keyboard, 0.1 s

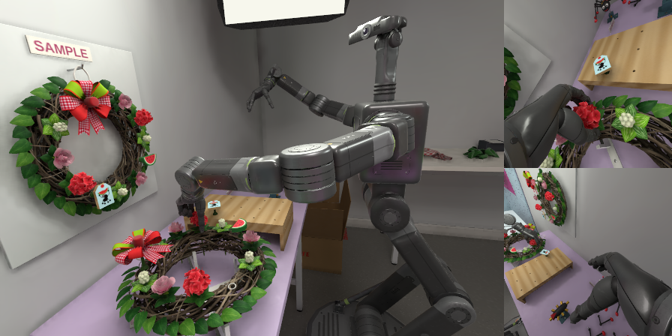R 46 27 1246, 7 88 -48, -99 0 -14, 96, tips 15 -12 123, 21 106 124, 4 106 125, -13 107 122, -28 104 102. L -196 360 672, 0 100 0, 45 0 -89, 41, tips 15 -15 125, 24 -73 126, 6 -68 125, -10 -40 64, -21 -39 59. Base. Camera 404, -2 27 96, 100 7 0

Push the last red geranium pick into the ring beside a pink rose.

L> x3 thumb 0 3 0 index 1 -2 1
